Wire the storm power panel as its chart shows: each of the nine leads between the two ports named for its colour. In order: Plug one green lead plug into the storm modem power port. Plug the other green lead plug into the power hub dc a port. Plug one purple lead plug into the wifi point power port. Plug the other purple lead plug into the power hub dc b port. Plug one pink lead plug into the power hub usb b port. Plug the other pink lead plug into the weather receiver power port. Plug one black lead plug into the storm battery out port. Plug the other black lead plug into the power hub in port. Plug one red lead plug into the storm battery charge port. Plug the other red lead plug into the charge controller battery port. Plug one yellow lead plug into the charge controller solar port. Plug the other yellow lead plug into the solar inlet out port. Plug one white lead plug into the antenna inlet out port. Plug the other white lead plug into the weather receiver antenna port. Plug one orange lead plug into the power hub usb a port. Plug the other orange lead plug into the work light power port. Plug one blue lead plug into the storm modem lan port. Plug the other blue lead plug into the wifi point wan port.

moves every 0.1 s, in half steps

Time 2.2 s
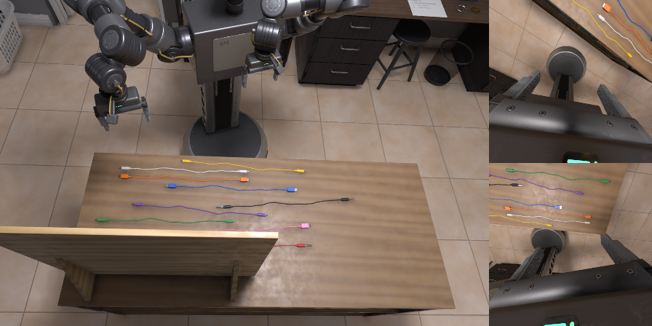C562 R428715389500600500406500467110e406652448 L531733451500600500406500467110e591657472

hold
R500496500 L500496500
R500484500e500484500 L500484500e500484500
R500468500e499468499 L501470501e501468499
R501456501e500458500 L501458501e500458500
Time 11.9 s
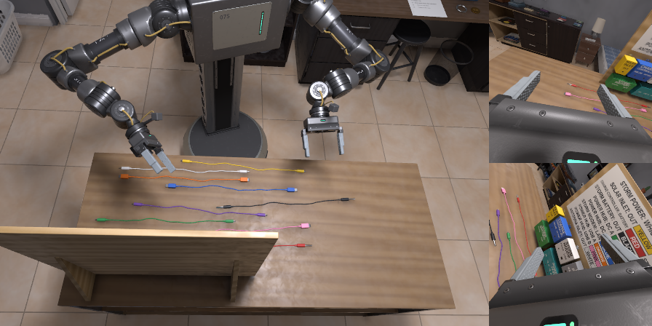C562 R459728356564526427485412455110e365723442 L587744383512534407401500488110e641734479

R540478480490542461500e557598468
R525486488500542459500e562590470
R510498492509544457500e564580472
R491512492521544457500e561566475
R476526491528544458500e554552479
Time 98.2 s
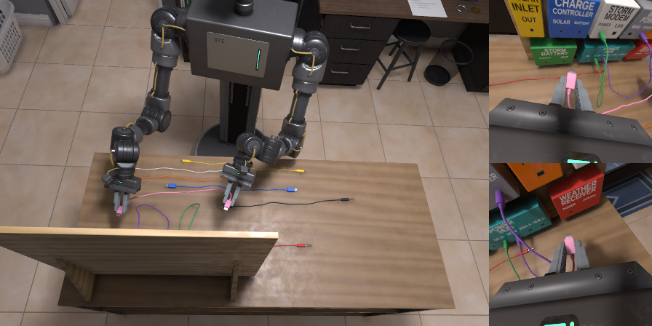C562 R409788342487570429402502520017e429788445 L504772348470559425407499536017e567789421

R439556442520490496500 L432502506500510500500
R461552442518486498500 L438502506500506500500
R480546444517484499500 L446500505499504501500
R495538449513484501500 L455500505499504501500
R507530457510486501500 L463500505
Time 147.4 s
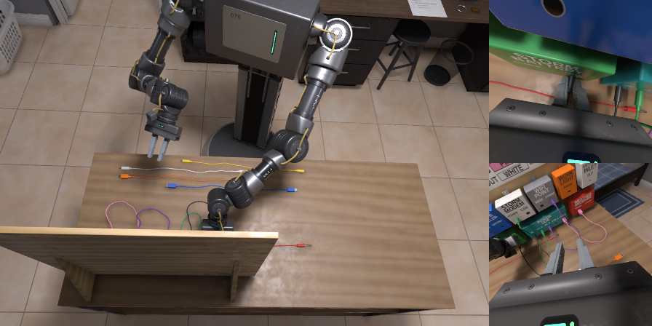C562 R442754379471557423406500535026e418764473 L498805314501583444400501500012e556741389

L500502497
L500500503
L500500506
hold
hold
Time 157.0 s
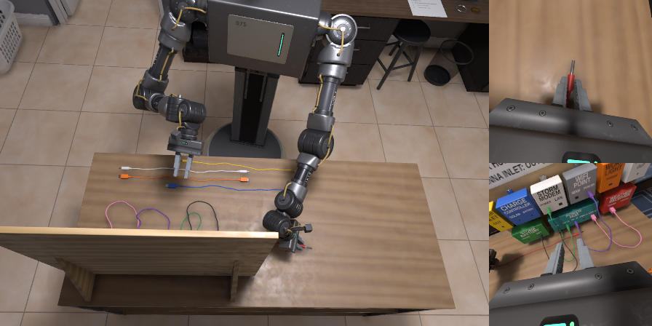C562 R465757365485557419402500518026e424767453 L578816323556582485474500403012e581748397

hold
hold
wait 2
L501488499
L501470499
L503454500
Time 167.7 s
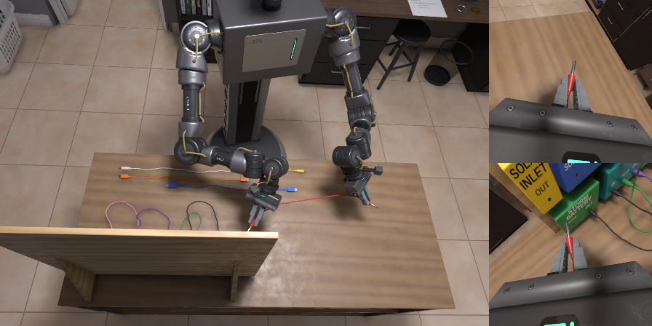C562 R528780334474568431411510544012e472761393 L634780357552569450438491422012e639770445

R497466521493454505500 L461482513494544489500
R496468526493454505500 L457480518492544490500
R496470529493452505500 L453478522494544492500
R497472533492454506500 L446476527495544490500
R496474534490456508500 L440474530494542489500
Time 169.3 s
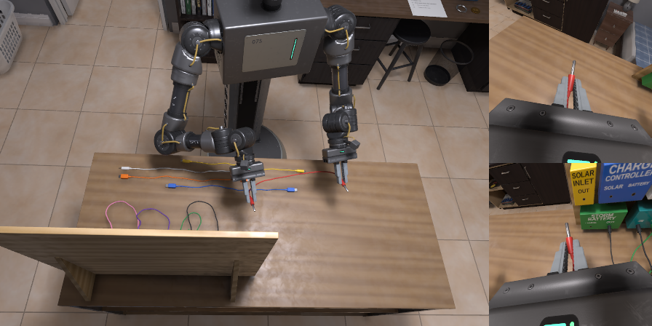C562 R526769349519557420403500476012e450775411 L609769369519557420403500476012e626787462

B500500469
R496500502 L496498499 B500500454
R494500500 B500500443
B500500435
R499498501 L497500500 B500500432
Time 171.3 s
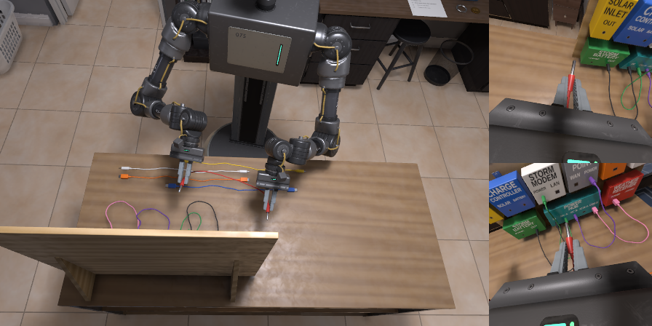C562 R466768364486557419402500517012e421775451 L539779344492565425401500511012e600780417

L411574464523490499500
R500500500 L422568464523492499500
L429564465520492499500
L445556466516494501500
L457546467513496501500
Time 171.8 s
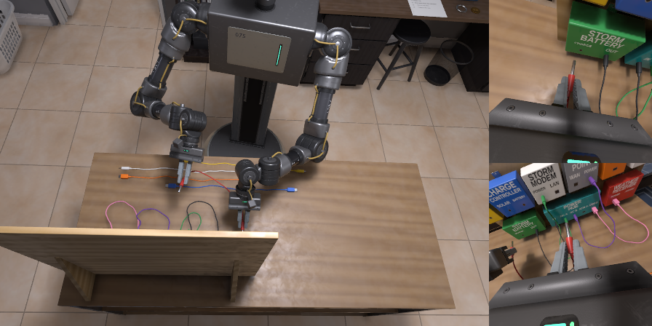C562 R465769364486557419402500517012e421775451 L519797333499578438400500502012e583771406

L470538470508498500500
L479530475504498501500
L488520481503498503500
L492514488
L495508493503500500500
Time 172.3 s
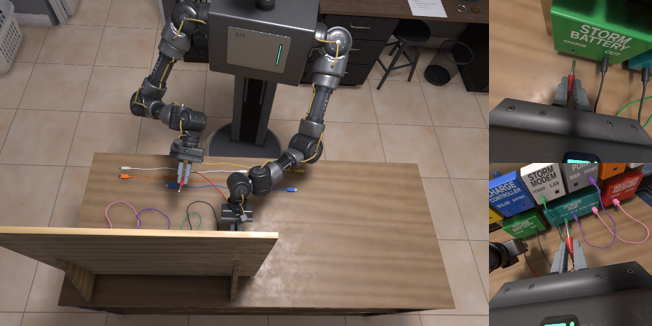C562 R465769364486557419402500517012e421775451 L514804327500581442400500500012e577766403

L497504497
L499500499
hold
hold
L504500493
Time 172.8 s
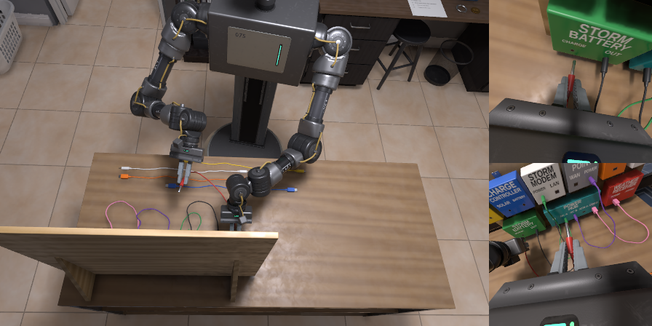C562 R465769364486557419402500517012e421775451 L514805326500582443400500500012e576765402

L509500487
L511500483
L508500483
L505498483
L501498484
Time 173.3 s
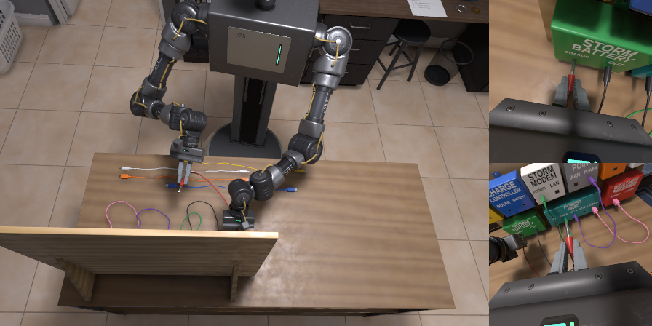C562 R465769364486557419402500517012e421775451 L516805322500582443400500500012e576763401

L499500480
L499500475
L500500473
L500500470499500501500
L500500470
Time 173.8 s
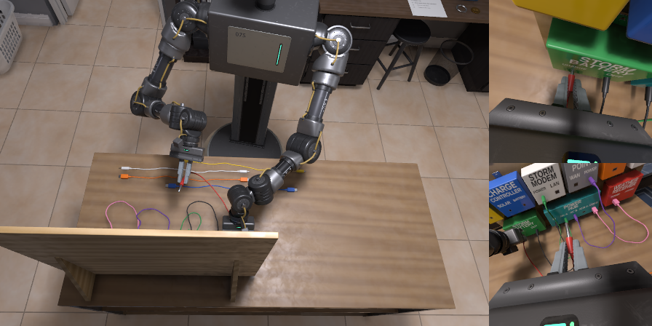C562 R465768365486557419402500517012e421775451 L515805316500582443400500500012e573759398

L500500467
L500500473
L499500480
hold
L500500479
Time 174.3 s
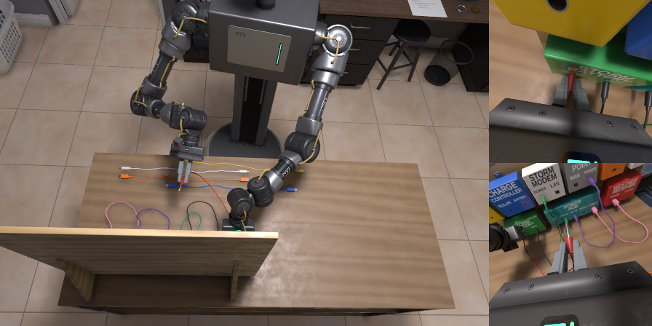C562 R466768365486557419402500517012e421775451 L515805314500583444400500500012e571756397

hold
hold
L499500489
L500500497
L500500503
L500500506
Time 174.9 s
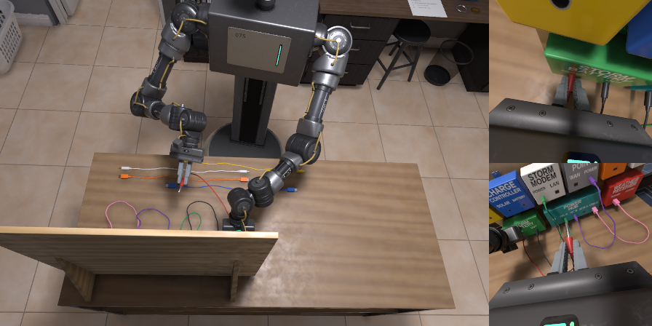C562 R465769364486557419402500517012e421775451 L515805314500582443400500500012e572758397

hold
hold
hold
L500498506501500499514
hold
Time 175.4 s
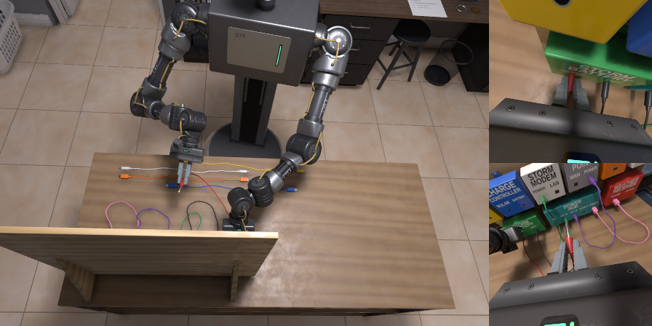C562 R465769364486558419402500517012e421775451 L515805314500582442400500500012e573758398

hold
hold
R501500499 L502498504
R511502488501500499500 L506488511497500500500e517506499
R523502478504498498500 L514470523492498500500
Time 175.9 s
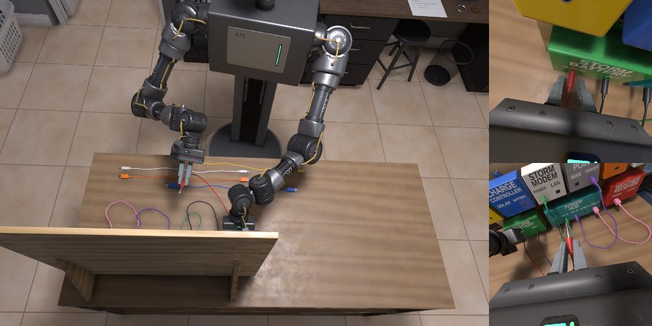C562 R467769362486558420401500517012e422776451 L516803317500581441400500500026e574759398

R545502463507496498500 L533448541486498501500
R564504450510492498500 L549434559482498499500
R572504444515490498500 L565432562480498498500
R574508443518488498500 L574436562477502498500
R568508443520488499500 L579440559479506500500
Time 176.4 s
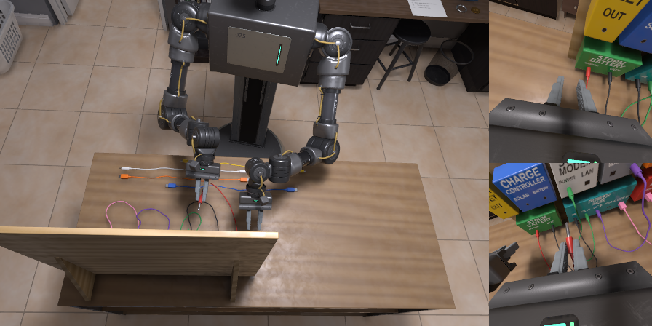C562 R484771348494569428400500508012e447779440 L531786332500568427400501501026e594769404

R561508442520488499500 L583446557482508499500
R547508443520490499500 L580450549484510499500
R533508446516492501500 L573454542486510501500
R518506451513494501500 L560460535490510502500
R504506457511496499500 L547466529494512500500
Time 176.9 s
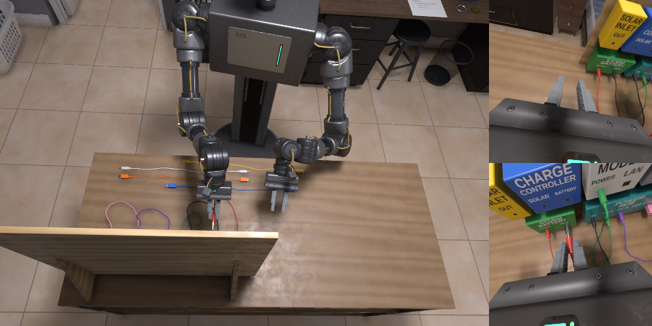C562 R494773334499579439400500501012e468772429 L550774344491559420401500510026e612779417

R497504465508498500500 L535472524496510499500
R494502471506500500500 L529476518497508500500
R493502478 L523480513497506500500
R494502483501500501500 L516488509497504500500
R495500490 L510492504
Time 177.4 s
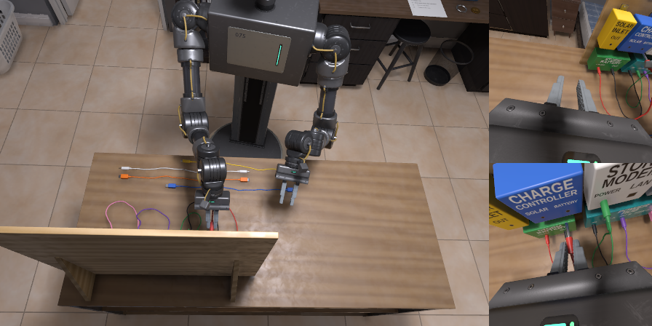C562 R492774327499582443400499500012e472766424 L556769348486557419402500517026e603789432

L507496501
hold
R500500500
hold
hold
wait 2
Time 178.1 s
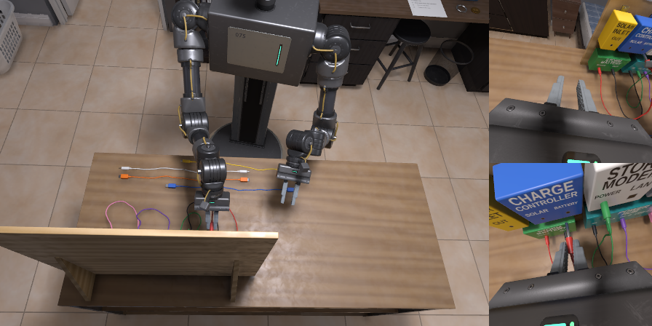C562 R493774327499582443400499500012e472766424 L557768348486557419401500517026e603790433

L499500501
R497500500
hold
hold
hold
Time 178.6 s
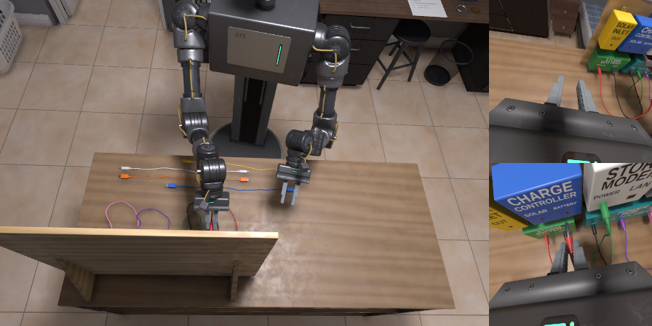C562 R492774327499582443400499500012e471766424 L557769348486557419401500517026e603790433

R495498493501500499500
R491498486
R491498483
R494498483
R495500485
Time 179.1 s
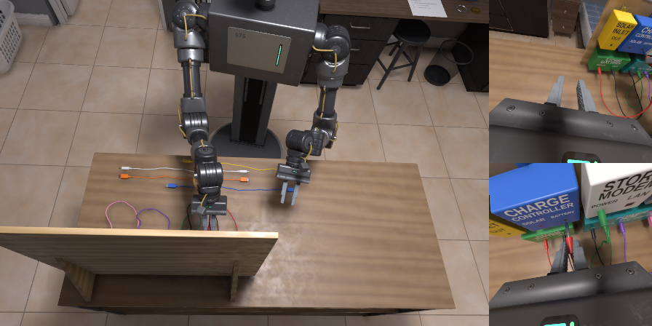C562 R490774323500582443400500500012e472764422 L557769348486557419401500517026e603790433

R498500485 L500498500
R499498480
R500498476
R499500472
R499500472
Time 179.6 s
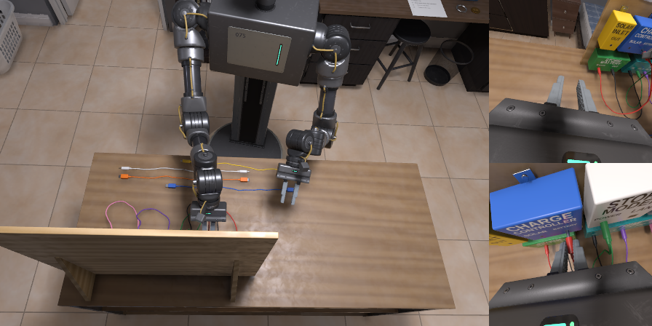C562 R490774318500583444400500500012e473759418 L557768348486557419401500517026e602790433

R499500472
R499500469
R497500468
R497500473
hold
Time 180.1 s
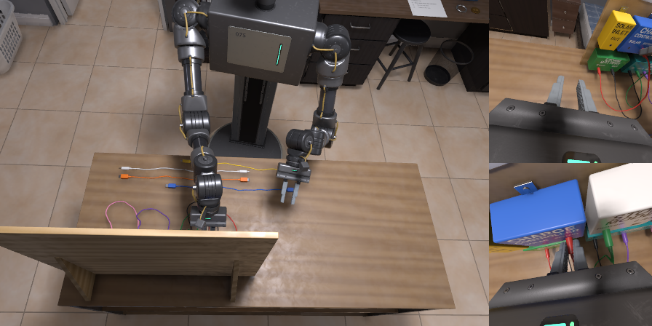C562 R491774314500583445400500500012e474755416 L557768349486557419401500517026e602790433

hold
hold
hold
hold
R497500492 L498504496
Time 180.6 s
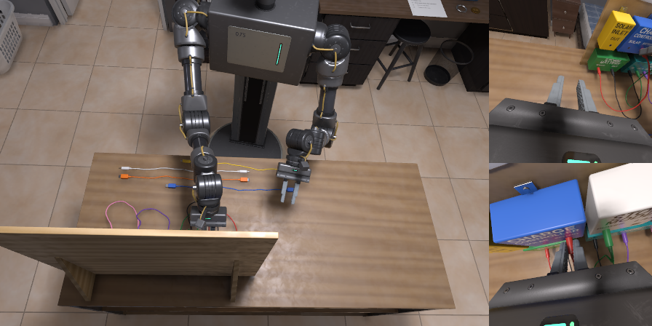C562 R491774314500583445400500500012e474754415 L557768349486557419401500517026e602790433

R497500500
R497500503
R497500506
R496498507 L499498501
hold
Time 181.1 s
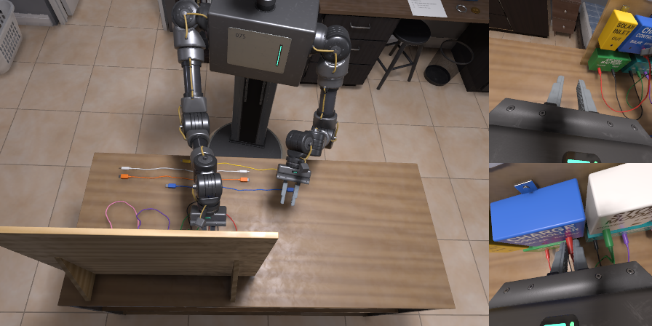C562 R491774314500582443400500500012e474757417 L557769348486557419401500517026e603789432

hold
hold
R496498507500502500514
hold
hold
hold
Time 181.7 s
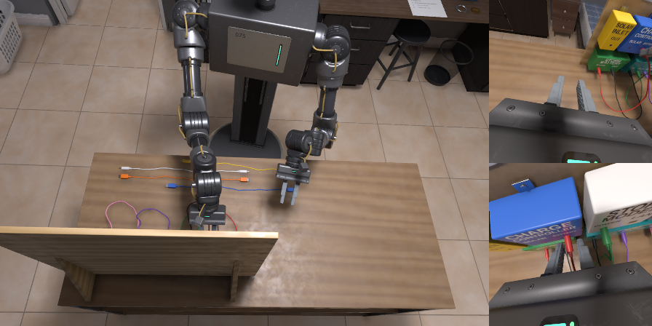C562 R490774315500582443400500500026e473757417 L556768348486557419401500517026e603789432

R502496504500500500500
R499486516 L500500500
R489474539494502500500 L494500503
R479464565490504499500 L489498503
R468468582487506499500 L487498502
